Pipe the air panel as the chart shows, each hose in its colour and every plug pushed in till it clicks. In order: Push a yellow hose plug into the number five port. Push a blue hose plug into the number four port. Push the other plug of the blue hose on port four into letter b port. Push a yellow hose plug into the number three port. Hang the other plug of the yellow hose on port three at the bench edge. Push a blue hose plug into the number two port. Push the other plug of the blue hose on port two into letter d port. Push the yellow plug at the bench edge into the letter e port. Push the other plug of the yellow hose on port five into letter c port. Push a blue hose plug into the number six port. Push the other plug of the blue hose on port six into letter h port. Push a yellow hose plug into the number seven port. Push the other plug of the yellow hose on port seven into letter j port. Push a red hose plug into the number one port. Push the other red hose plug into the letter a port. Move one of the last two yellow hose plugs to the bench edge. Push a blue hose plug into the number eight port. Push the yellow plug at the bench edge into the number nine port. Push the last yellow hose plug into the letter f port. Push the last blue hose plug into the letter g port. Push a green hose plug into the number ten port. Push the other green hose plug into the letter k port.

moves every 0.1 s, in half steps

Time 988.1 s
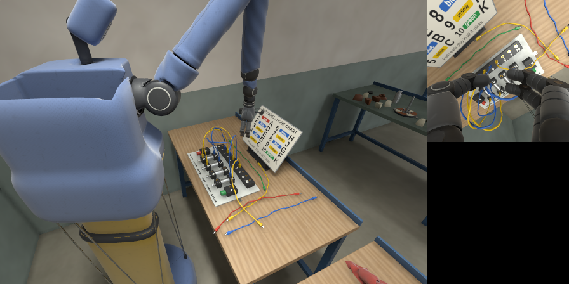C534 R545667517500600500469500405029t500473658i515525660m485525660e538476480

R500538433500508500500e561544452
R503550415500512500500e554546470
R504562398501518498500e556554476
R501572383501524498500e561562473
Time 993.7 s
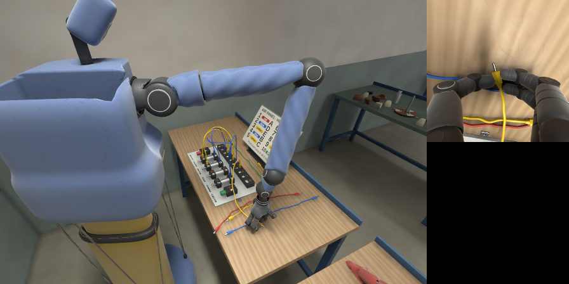C534 R555747422499600500420500440009t500484656i515512659m485520658e586560454

Rt500506497i500493497
Rm500497499
Rt500506498
Rm500497500
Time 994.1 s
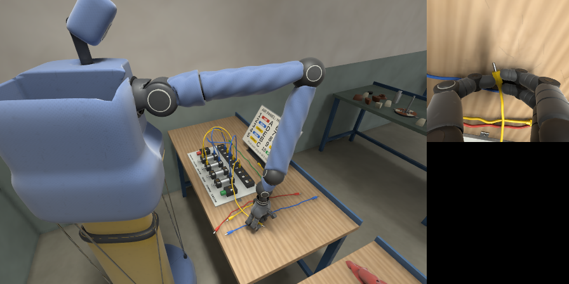C534 R555748422500600500420500440008t500485657i515512659m485518658e586561454

Rm500496499
hold
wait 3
Rt500507497i500492497
R497498501
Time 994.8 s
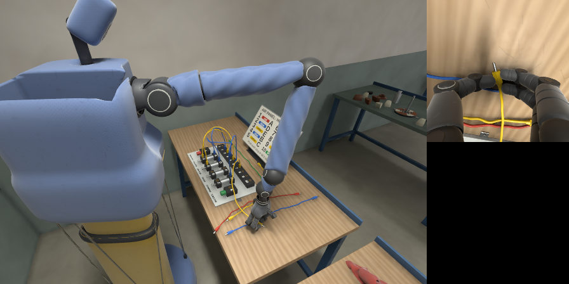C534 R555747422500600500420500440008t500485657i515512659m485518658e586560454

R497494501
R497486501
R497480501
R498480499
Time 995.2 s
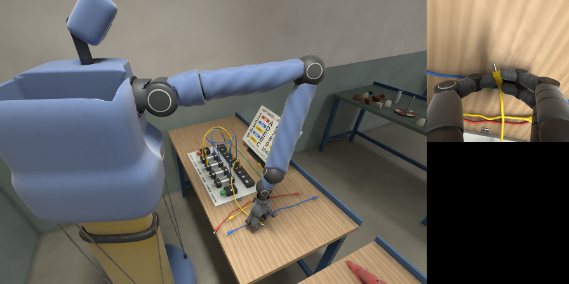C534 R555745422500600500420500440008t500485657i515513660m485518658e586558455

R498488499
hold
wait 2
R498484499500504500500
R500468500500510500500
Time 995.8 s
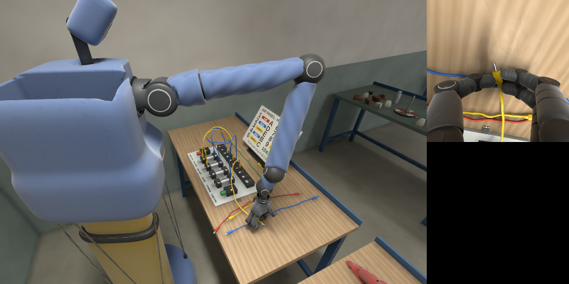C534 R555744422500600500420500440008t500485657i515513660m485518658e586556455

R502458501500528500500
R506454502500548500500
R511450505498566499500
R515448506498574499500
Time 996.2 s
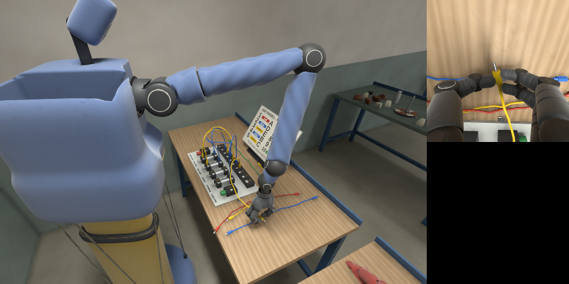C534 R556734422500600500405500468008t500485657i515513660m485518658e584547456

R517452507500570500500
R521458507501556498500
R521464507500532500500
R517470505500512500500
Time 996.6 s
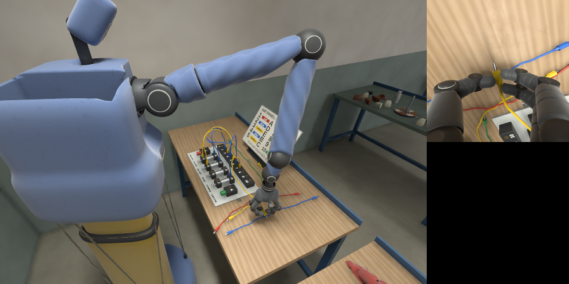C534 R560726424500600500400500506008t500485657i515513660m485518658e581536457

R509482504
hold
R498498499
hold
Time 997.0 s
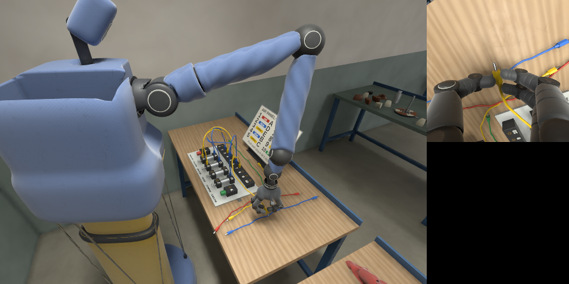C534 R562724424500600500400500508008t500485657i515513660m485518658e580534457

hold
B501505500
B503515500
B506526500
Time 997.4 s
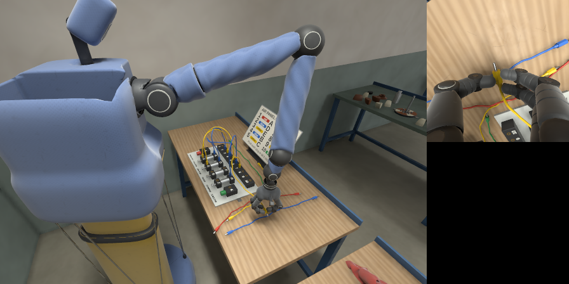C534 R560724425499600500400500508008t500485657i515513660m485518658e577533458

B509537501
B511546501
B512554501
B513561501
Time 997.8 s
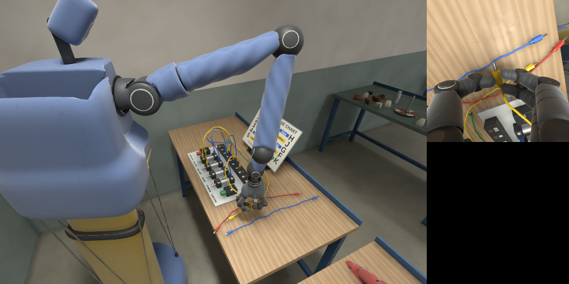C534 R541723428500600500400500508008t500485657i515513660m485518658e559533462

B515566501
B516567501
B515568501
B515567501
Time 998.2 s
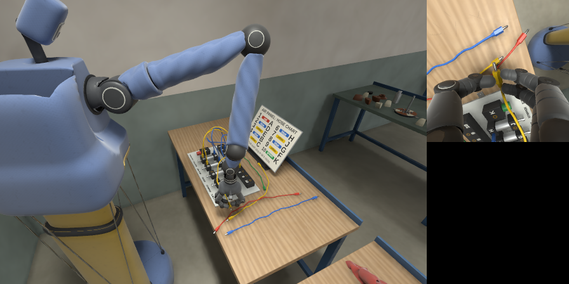C534 R513723434500600500400500508008t500485657i515513660m485518658e531533467

B514564501
B513558501
B512551501
B510542501
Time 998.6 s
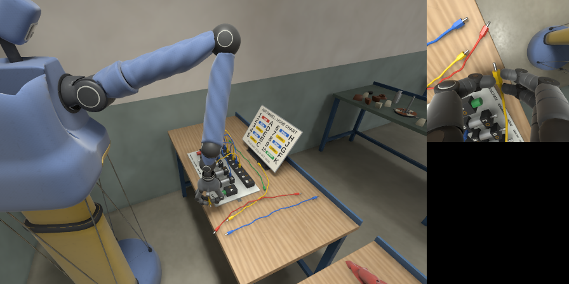C534 R491723438500600500400500507008t500485657i515513660m485518658e507534472

B507532501
B504521501
B502510500
hold
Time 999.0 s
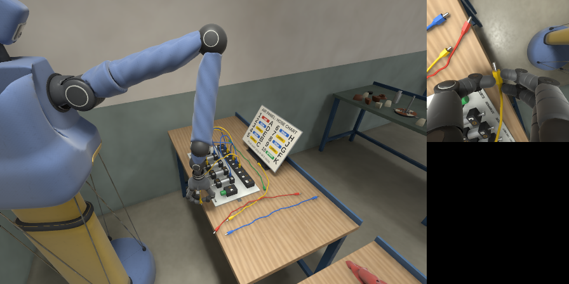C534 R479724441500600500400500507008t500485657i515513660m485518658e497534474

hold
hold
hold
hold
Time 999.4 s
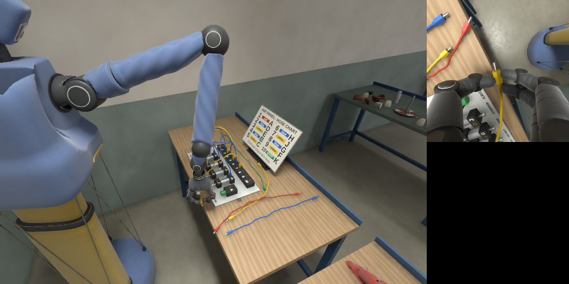C534 R480724440500600500400500507008t500485657i515513660m485518658e497534474

hold
hold
hold
R496514498500504500500
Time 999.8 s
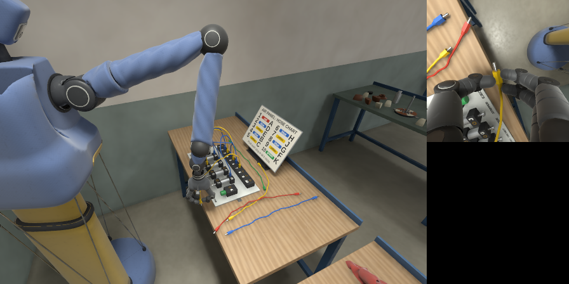C534 R479724440500600500400500507008t500485657i515513660m485518658e497534474

R494530498500510500500
R491544496500528500500
R491548496501548498500
R486554492501566498500
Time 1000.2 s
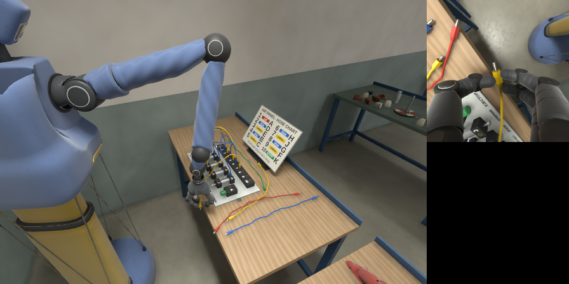C534 R478732440500600500404500527008t500485657i515513660m485518658e500542472

R485558489501576498500
R481556488500570500500
R480548485500556500500
R482538486499532497500
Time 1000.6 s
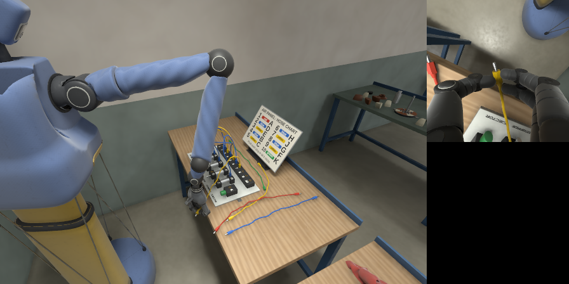C534 R475744438499600500427499568008t500485657i515513660m485518658e503555469

R484528487499514497500
R489514491
hold
hold
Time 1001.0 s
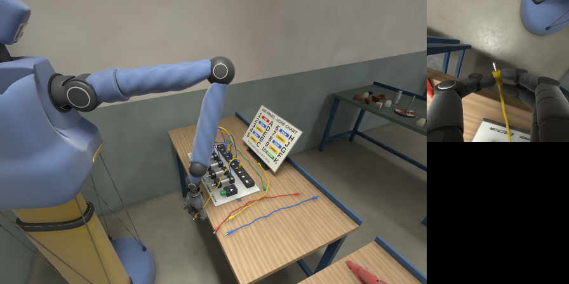C534 R473748436500600500432500573008t500485657i515513660m485518658e503561469

hold
Rt500505498i500493497m500497499
Rt500498500i500501499m500501500
Rt500490502i500510500m500506501
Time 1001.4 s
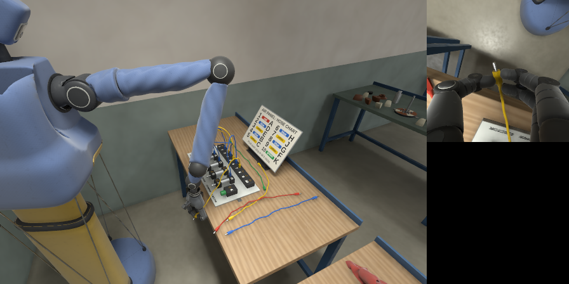C534 R473748436500600500432500573009t500484657i515513660m485518659e503561469

Rt500488503i500513500m500508502
Rt500490501
Rt500496500m500503501
hold
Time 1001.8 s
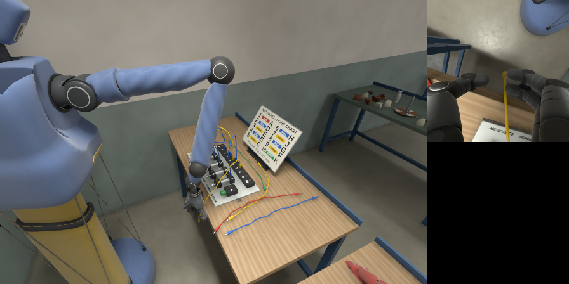C534 R473748436500600500431500573030t500473659i515525660m485525660e503561469

hold
hold
hold
hold
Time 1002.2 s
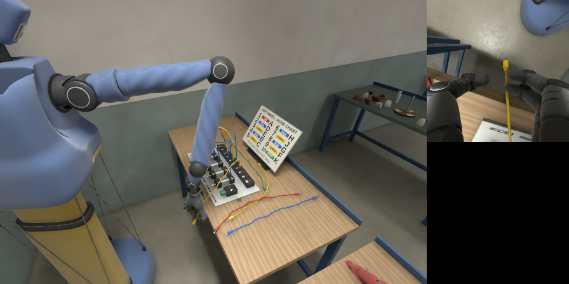C534 R473748436500600500431500573031t500473659i515526660m485525660e503561469

hold
hold
hold
hold
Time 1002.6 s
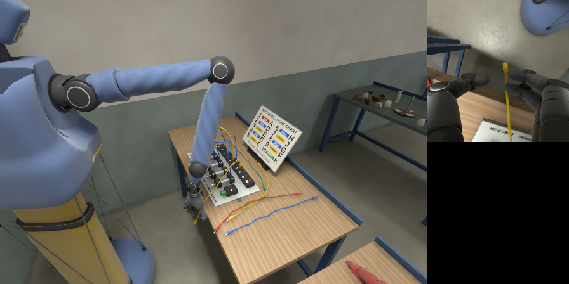C534 R473748436500600500431500573031t500473659i515526660m485525660e503561469

hold
R497492501
R497480501
R494468508
